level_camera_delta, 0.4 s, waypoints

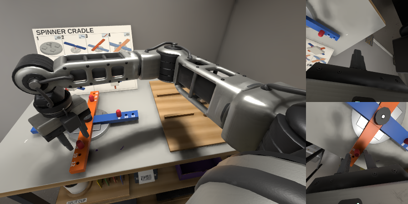R -217 335 231, 0 100 0, 57 0 82, 40. L -429 272 175, -37 81 45, -76 0 -64, 0. Base. Head -40 40. Camera 405, 0 65 76, 100 0 0

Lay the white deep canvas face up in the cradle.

R445450559520512518500 L500500500 B500500500 E501500
